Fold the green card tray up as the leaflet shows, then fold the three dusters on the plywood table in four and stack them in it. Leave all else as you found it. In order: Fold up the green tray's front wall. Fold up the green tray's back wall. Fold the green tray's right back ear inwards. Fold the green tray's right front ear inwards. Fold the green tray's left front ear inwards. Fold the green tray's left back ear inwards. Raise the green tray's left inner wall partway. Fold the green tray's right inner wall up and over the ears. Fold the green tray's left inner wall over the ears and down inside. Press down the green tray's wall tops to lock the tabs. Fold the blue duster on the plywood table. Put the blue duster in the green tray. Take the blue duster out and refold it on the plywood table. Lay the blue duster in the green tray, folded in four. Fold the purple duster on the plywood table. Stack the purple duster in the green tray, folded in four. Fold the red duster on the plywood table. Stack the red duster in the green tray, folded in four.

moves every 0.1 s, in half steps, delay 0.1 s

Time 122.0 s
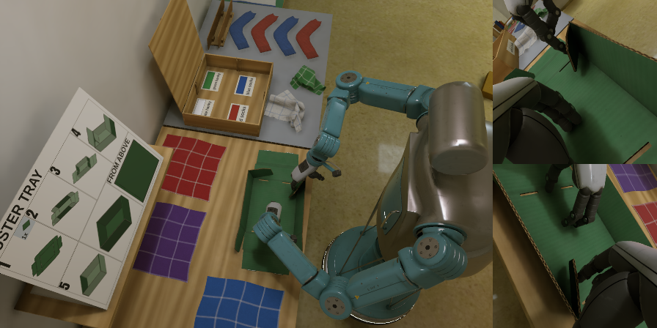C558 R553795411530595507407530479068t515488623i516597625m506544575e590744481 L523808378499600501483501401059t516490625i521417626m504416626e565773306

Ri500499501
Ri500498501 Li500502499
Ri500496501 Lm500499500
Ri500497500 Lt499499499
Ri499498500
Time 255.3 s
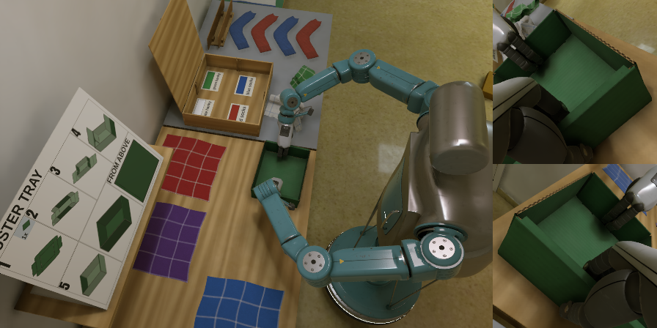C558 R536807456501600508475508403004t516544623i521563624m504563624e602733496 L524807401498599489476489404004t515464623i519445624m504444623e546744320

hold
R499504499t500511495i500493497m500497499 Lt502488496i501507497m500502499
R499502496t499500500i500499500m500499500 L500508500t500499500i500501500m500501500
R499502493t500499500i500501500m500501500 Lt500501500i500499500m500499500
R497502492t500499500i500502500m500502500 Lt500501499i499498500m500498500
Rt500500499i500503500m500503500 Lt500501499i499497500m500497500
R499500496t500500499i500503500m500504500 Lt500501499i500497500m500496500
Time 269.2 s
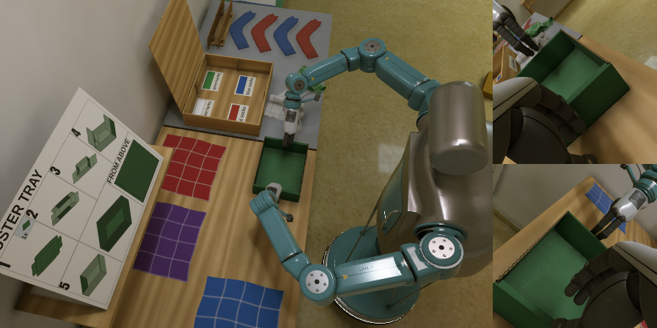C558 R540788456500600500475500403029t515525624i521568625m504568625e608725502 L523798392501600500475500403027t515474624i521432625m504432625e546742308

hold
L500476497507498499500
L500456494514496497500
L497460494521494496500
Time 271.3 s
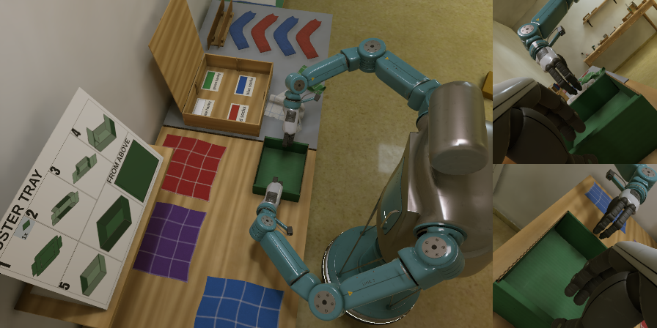C558 R540789456500600500475500403029t515525624i521568625m504568625e608725502 L525793400511587548482550415027t515474624i521432625m504432625e555757301

L500514500
L500514500
L501516499
L501520499
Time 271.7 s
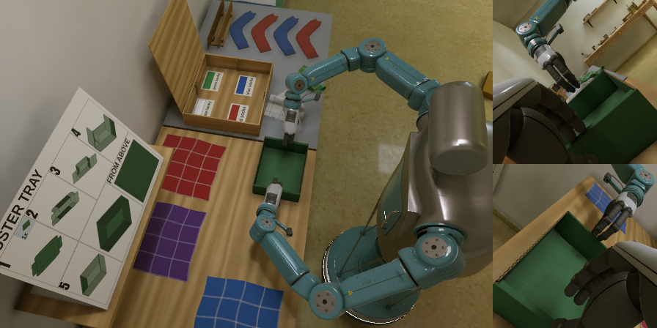C558 R540788456500600500475500403029t515525624i521568625m504568625e608725502 L525795400511587549482550415028t515474624i521432625m504431625e555758301

L501524499
L500526497
L500528497
Lm499504501
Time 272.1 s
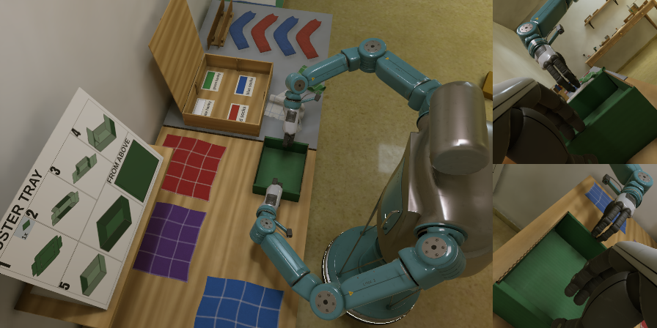C558 R540788456500600500475500403029t515525624i521568625m504568625e608725502 L525796400511586550482551416030t515474624i521430625m504429625e556759302

hold
Li500504500m499505501
Lm500506501
Li500505500
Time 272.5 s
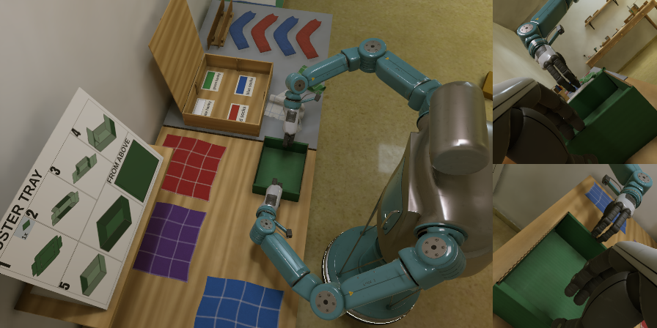C558 R540789456500600500475500403029t515525624i521568625m504568625e608725502 L525796400510586551482552416030t515474624i521429626m504429625e556760302

Lm500507500
Li500506499m500507500
Lm500508500
R500496500t500494500i500506500m500506500 L503518497t500506500i499499499m500501500
R503486500t500488500i500512500m500512500 L501502496t500512500i499492499m500494500
R506478503t500484500i500516500m500516500 L501488496t500517500i499483499m501485500
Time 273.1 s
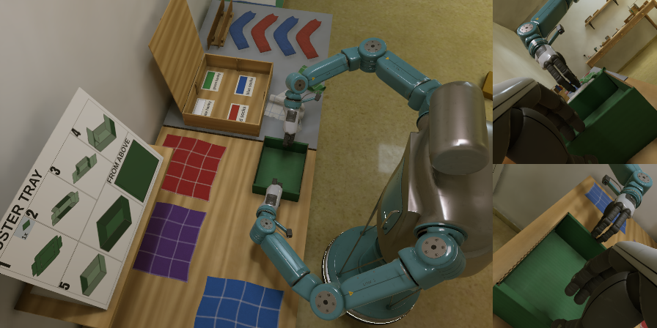C558 R540788456500600500475500403034t515522624i521572625m504571625e608725502 L525796400510586550482551416033t515477624i521429625m504429626e556760302

R508474503 L500474497493500499500t500518500i500477499m501483500
R510474501 L499464493487496501500t500519500i501480500m500478499
R508476500 L497464483477490503500t500516500i501483500m500480499e480444475
R508478500 L494466472472486503500t501514499i501490500m500482499e479432468
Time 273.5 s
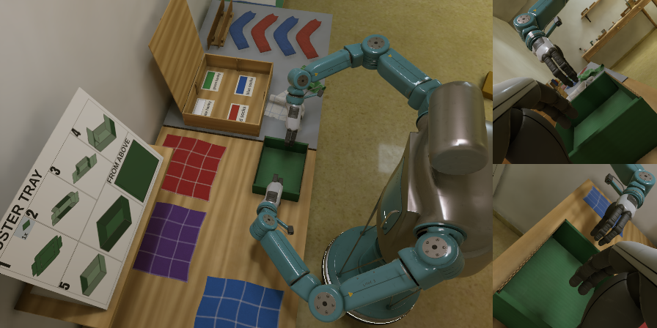C558 R542783456500600500475500403062t515509624i521585625m504585625e610723503 L525791399509589544483545412078t515499624i521405625m504407626e554756300

R508476500 L494468463469484503500t500510499i500495500m500490500
R508478500 L493474456469484503500t500506499i500496499
R507476501 L493480453472482503500
R507476501 L494490452476478501500
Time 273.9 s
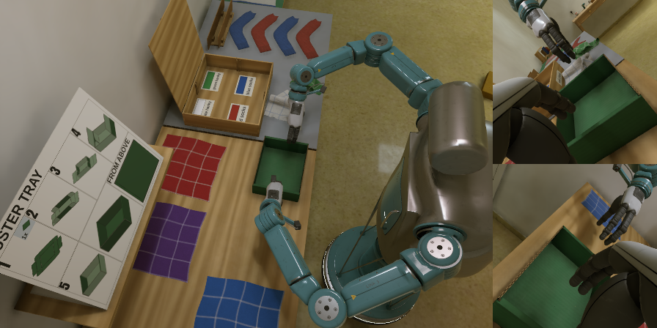C558 R544778456500600500475500403063t515508624i521585625m504585625e612721504 L523785390503597524493524403096t515512623i521396625m504394625e551742293

R510476501 L496496451484474499500
R510476501 L496500445489470497500
R508476500 L497502441492466497500
R508476500 L498502439492466497500
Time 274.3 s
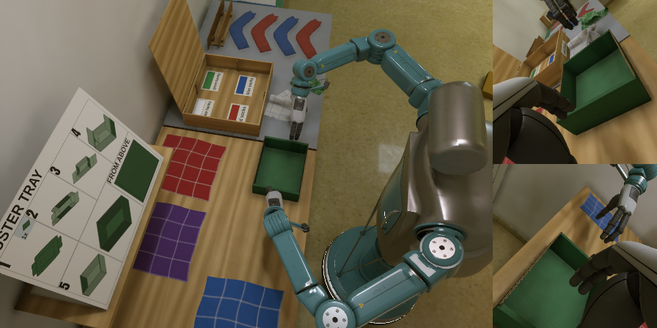C558 R545772457500600500475500403063t515508624i521585625m504585625e614719505 L522784378500599513513513402096t515512623i521394624m504394626e553736285

R507478501 L500502438492466497500
R507482501 L500502438492466497500
L501502439492466497500
L503504441492466497500e528484463
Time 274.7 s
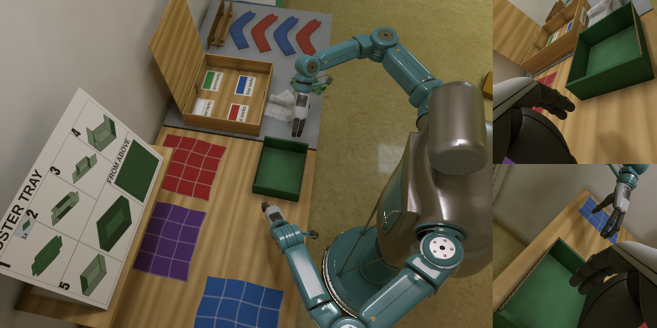C558 R547768457500600500475500403063t515508624i521585625m504585625e616717506 L522784366499600507535507407096t515512623i521394624m504394626e559733274

L500504443492466497500e527484467
L500502446494466497500
L501504450496466499500
L501508453497466500500
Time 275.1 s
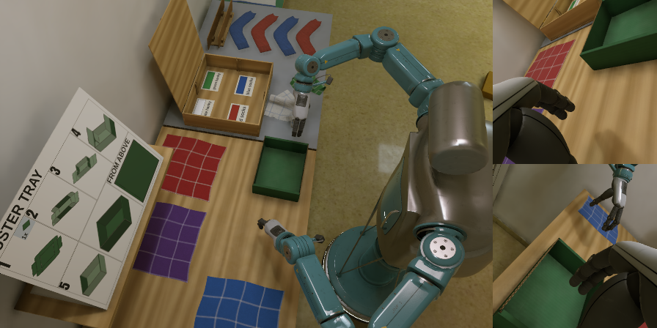C558 R547768457500600500475500403063t515508624i521585625m504585625e616717506 L522785354499600502557502418096t515512623i521394624m504394626e565730267

L500508455500466500500
L503508455500466500500
L504510456500466500500
L503512458500466500500
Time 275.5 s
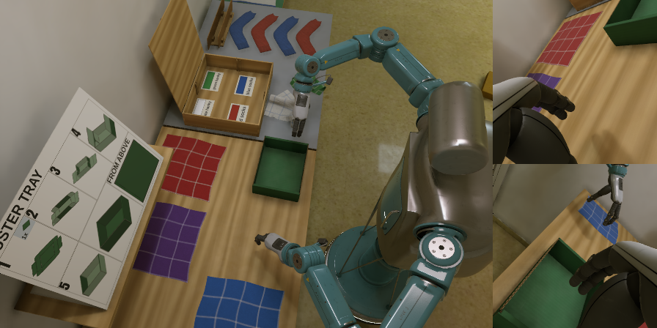C558 R547768457500600500475500403063t515508624i521585625m504585625e616717506 L522787344499600501576501435096t515512623i521394624m504394626e571729262

L503514460499466499500
L501514462497466500500
L503514463499466501500
L504516465500464500500
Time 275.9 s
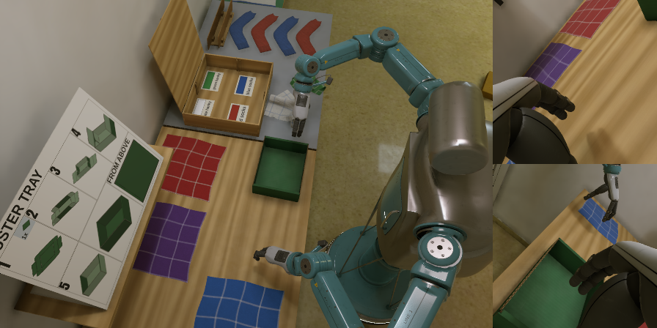C558 R547768457500600500475500403063t515508624i521585625m504585625e616717506 L522790334499600500591501459096t515512623i521394624m504394626e575730258

L503516466500464500500
L503514475500474500500
L501506487500488500500
hold
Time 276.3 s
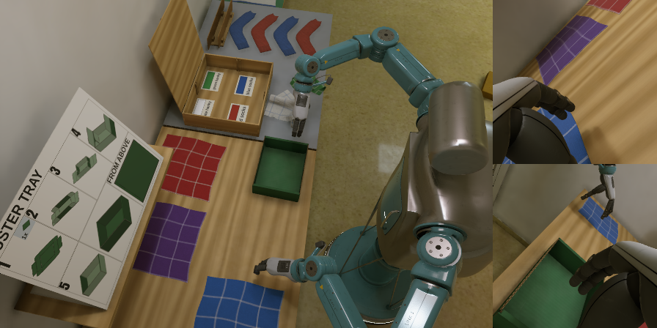C558 R547768457500600500475500403063t515508624i521585625m504585625e616717506 L523793328499600501598501480096t515512623i521394624m504394626e578730257

hold
B501500500
B509501500
B524502501
R494502500 L496504501 B539503501
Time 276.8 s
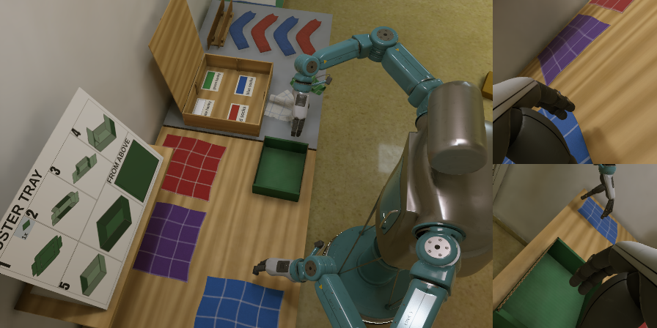C558 R545768457500600500475500403063t515508624i521585625m504585625e614717506 L521792328498600501598502480096t515512623i521394624m504394626e576730257

L494506503499500499500 B548503501
B549503501
B542503501
L501498499 B528502501
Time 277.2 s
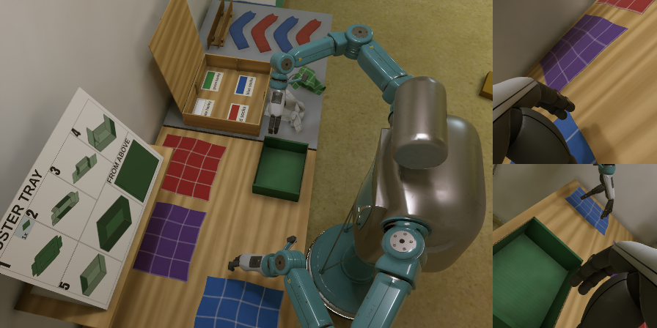C558 R524768460500600500476500403063t515508624i521585625m504585625e595717509 L500793332499600500598501480096t515512623i521394624m504394626e558730261

B511501500
hold
hold
hold
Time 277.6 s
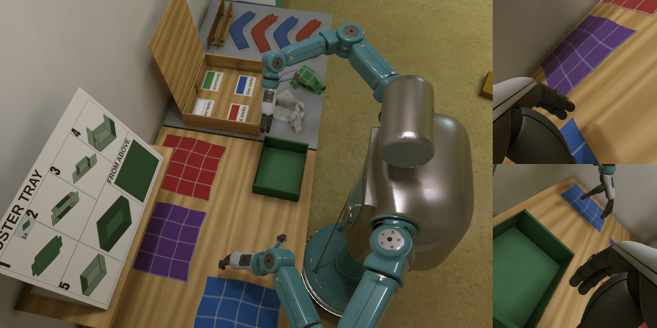C558 R519768461500600500476500403063t515508624i521585625m504585625e587717511 L496792333499600500598501480096t515512623i521394624m504394626e550730262

hold
hold
hold
R499500499
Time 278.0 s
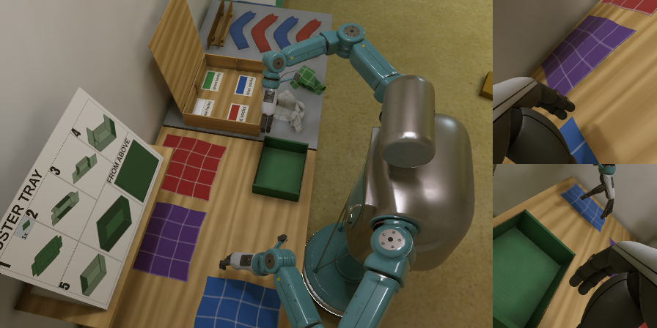C558 R519768461500600500476500403063t515508624i521585625m504585625e588717511 L496793333499600500598501480096t515512623i521394624m504394626e551730262

R496500493497500503500
R490496484493500507500
R483494472489500511500
R476490459484500516500
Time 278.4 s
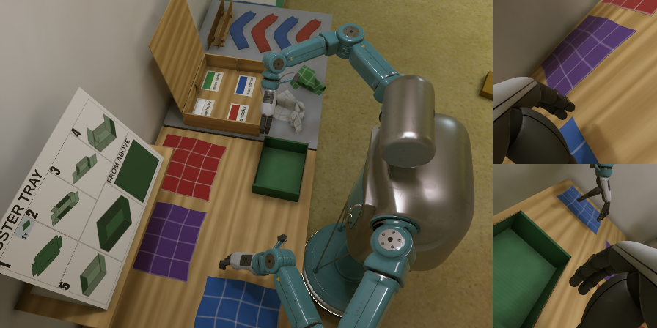C558 R518768459498600498476497403063t515508624i521585625m504585625e588718511 L496793333499600500598501480096t515512623i521394624m504394626e551730262

R470486451479500518500e494504497
R463480444475502523500e489504494
R457472438472504528500e489510494
R453468434469508531500e489516494
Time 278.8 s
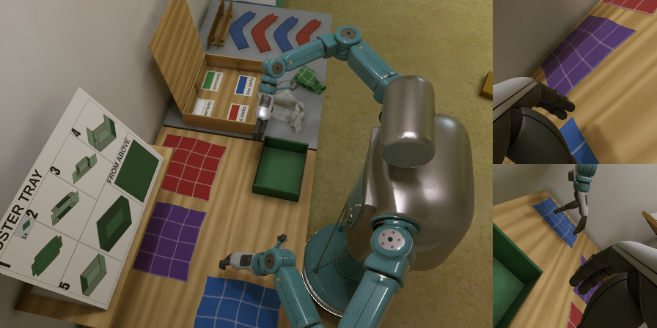C558 R510764447482597481477477405063t515508624i521585625m504585625e586719510 L496793333499600500598501480096t515512623i521394624m504394626e550730262

R449462435465512533500e493518496
R445456439463518534500e492518494
R443452446465524533500e490520493
R442450456465530530500e490526493
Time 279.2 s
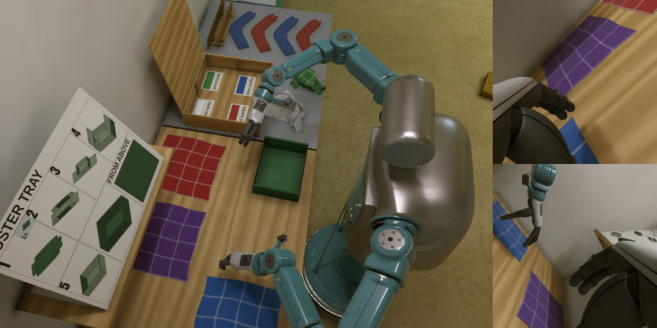C558 R498755433458582462476450417063t515508624i521585625m504585625e583722508 L496792333499600500598501480096t515512623i521394624m504394626e551730262

R442454470466536528500e489526492
R441460486469542523500
R443468500472548517500
R451476513472552509500e490530490
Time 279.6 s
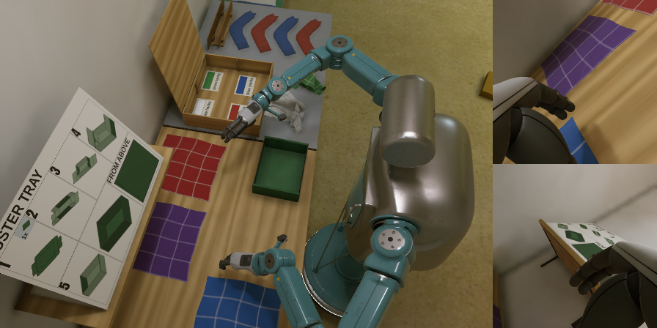C558 R484745428434564461467428439063t515508624i521585625m504585625e580726506 L496793333499600500598501480096t515512623i521394624m504394626e550730262

R460486526472554497500e490530490
R470504535470554485500e491524492
R483518537470554473500e491518492
R499534535473552465500e491518489
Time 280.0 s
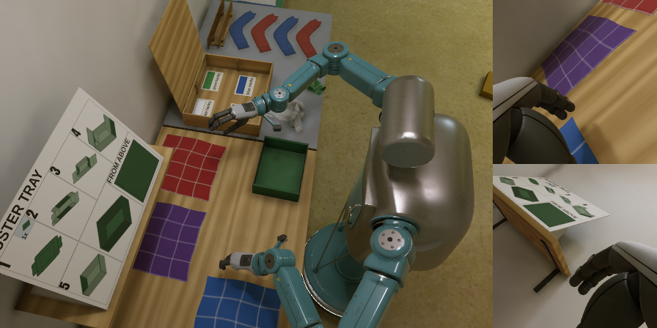C558 R476743434424561476445421472063t515508624i521585625m504585625e578731504 L496793333499600500598501480096t515512623i521394624m504394626e550730262

R514552531479548456500e493516490
R530564527483542452500e491514492
R544570521489536449500e493512493
R554570517496530448500e493512493
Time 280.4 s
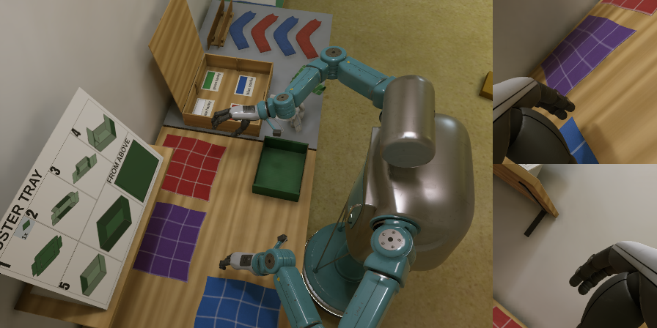C558 R480753440438577487422438503063t515508624i521585625m504585625e576735502 L496793333499600500598501480096t515512623i521394624m504394626e550730262

R562564511500524449500e493506493
R568560508503518452500e494510492
R568550506504514456500e496508493
R564540504506510460500e493506493
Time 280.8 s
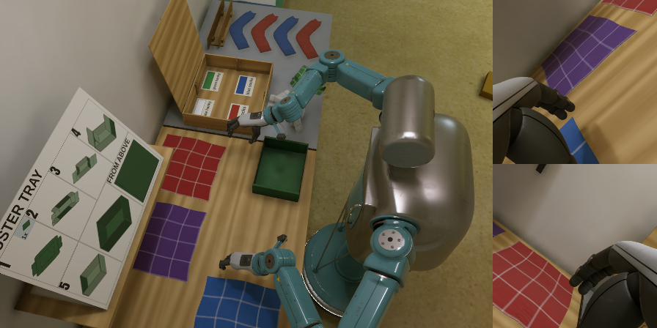C558 R496770443472596495406474521063t515508624i521585625m504585625e575737501 L496792333499600500598501480096t515512623i521394624m504394626e551730262

R557530503507508467500e493504493
R547524501507504473500e494504494
R535516501506502480500e496502496
R521510501503502486500e497502497
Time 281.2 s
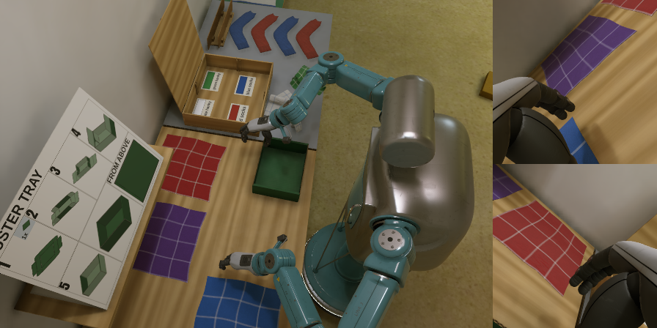C558 R508776444494600500403494524063t515508624i521585625m504585625e574738500 L496793333499600500598501480096t515512623i521394624m504394626e551730262

R510504501
hold
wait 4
R499498499
hold
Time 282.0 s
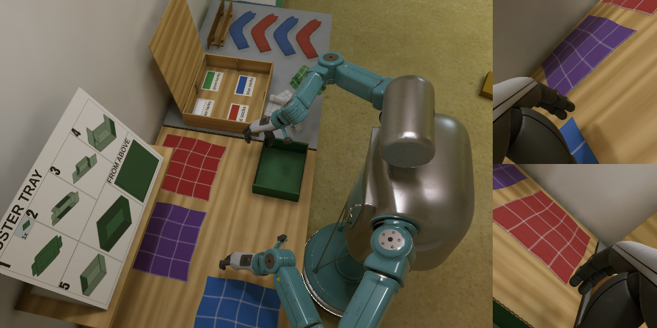C558 R510777444498600500403498525063t515508624i521585625m504585625e574739500 L496793333499600500598501480096t515512623i521394624m504394626e551730262

hold
L500502497
L501514482
L504528465500502500500
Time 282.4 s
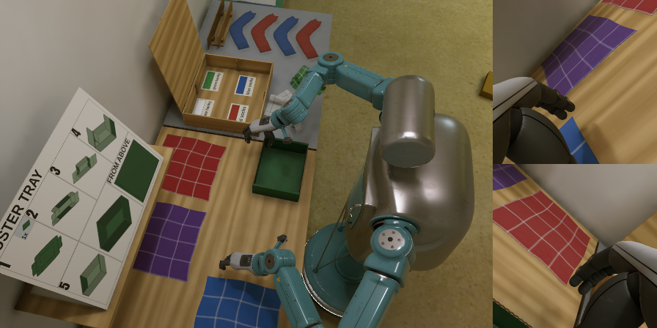C558 R510777444498600500403498525063t515508624i521585625m504585625e574738500 L496793332499600500598501480096t515512623i521394624m504394626e551730262

R501500499 L506532460
L506532466501502501500
L506532475
L504532479500502500500
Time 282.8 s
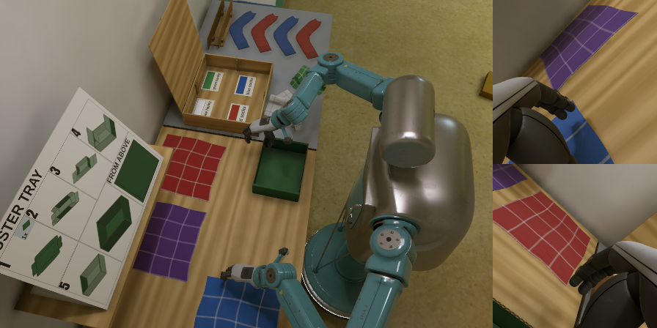C558 R510777444498600500403498525063t515508624i521585625m504585625e574738500 L497800325498600500598502479096t515512623i521394624m504394626e556729259

L504530484
L503528489
L501518493
hold
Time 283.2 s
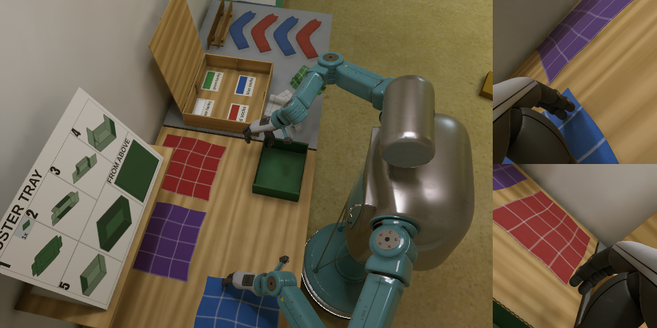C558 R510777444498600500403498525063t515508624i521585625m504585625e574738500 L498806321499600500598501478096t515512623i521394624m504394626e558730258

hold
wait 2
L499506501
L499512501
L500514500
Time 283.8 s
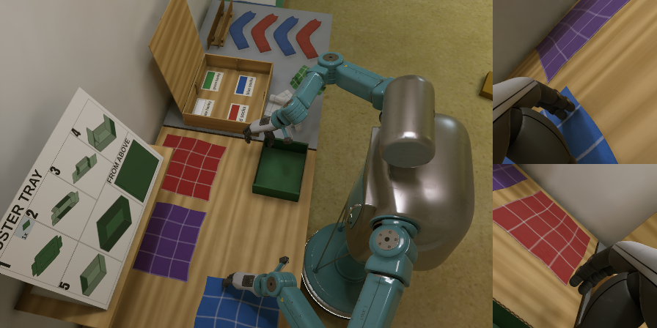C558 R510777444498600500403498525063t515508624i521585625m504585625e574738500 L497807321498600500598502478096t515512623i521394624m504394626e557730258

L500510500
L500508500
L500506500
hold
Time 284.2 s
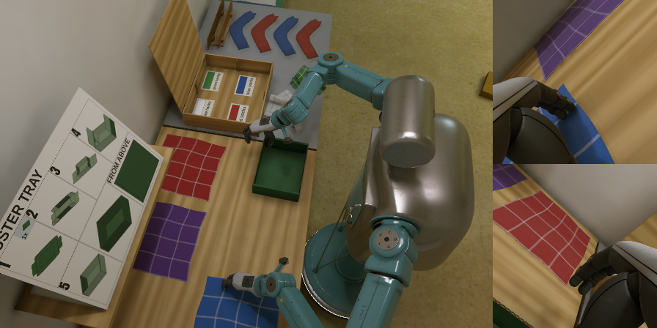C558 R510777444498600500403498525063t515508624i521585625m504585625e574738500 L497809321498600500598502478096t515512623i521394624m504394625e557731258

hold
L501504504
L503504508
L503504517t501500500
L503504523
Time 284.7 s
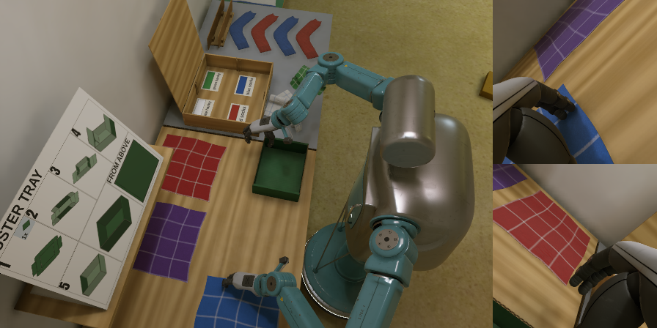C558 R510777444498600500403498525063t515508624i521585625m504585625e574739500 L498809322498600500598502478096t514512623i521394624m504394625e556732259

L504504533
L506502540
L507502547
L506504551m501500500
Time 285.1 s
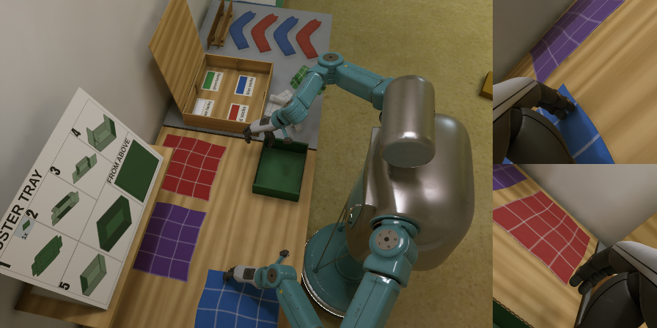C558 R510777444498600500403498525063t515508624i521585625m504585625e574739500 L498809327498600500598502478096t515513623i521394624m504394625e553734261

L507502555
L507502558e463522531
L507502558t502499500e462522535
L506502557e465524538
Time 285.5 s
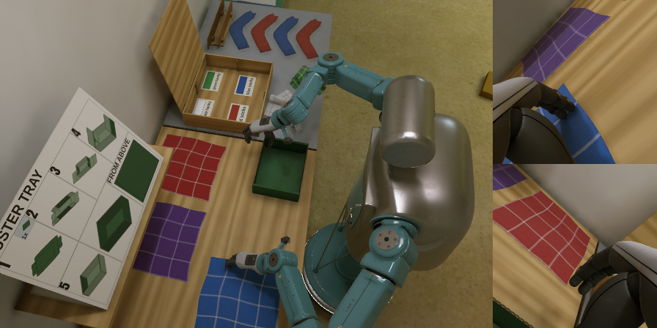C558 R510777444498600500403498525063t515508624i521585625m504585625e574739500 L500809339498600500598502478096t515513623i521394624m504393625e546739267

L506502557e466526540
L507502558t501500500e468526541
L507502558e469524542
L506502557m500501500
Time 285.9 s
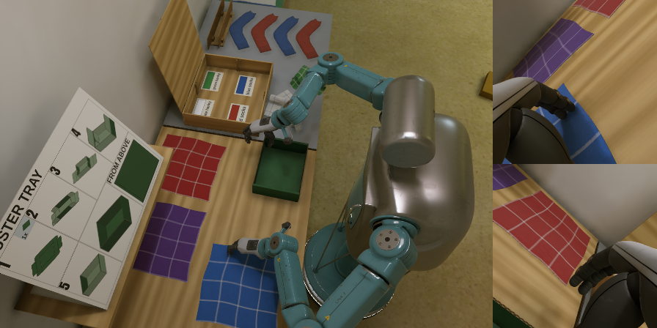C558 R510777444498600500403498525063t515508624i521585625m504585625e574739500 L501809351498600500598502478096t516512623i521394624m504393625e539744275

L506502557
L506502557t500499500
L507502552
L506502548t500498500
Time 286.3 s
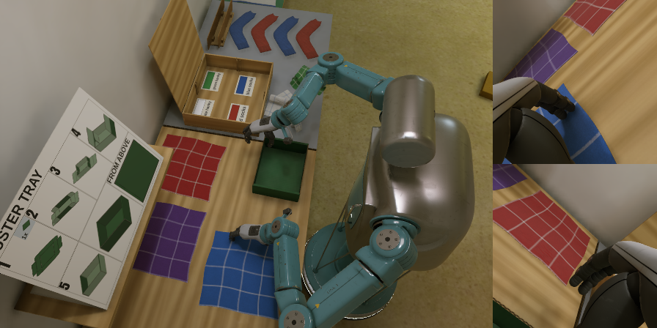C558 R510777444498600500403498525063t515508624i521585625m504585625e574738500 L502809362498600500598502478096t516512623i521394624m504394625e533749285

L504502541t500498500
L503502537t500497500
L504502530t500497500e486504528
L503502523
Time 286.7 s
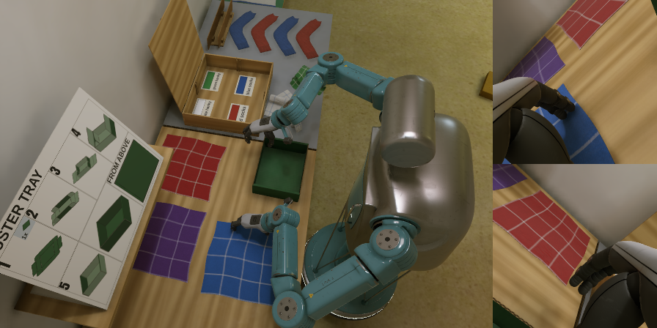C558 R510777444498600500403498525063t515508624i521585625m504585625e574738500 L503809372498600500598502478096t515510623i521394624m504394625e530753293

L501502513
hold
Lt501499500
Lm500501501
hold
Lt501500501
Lt501501501
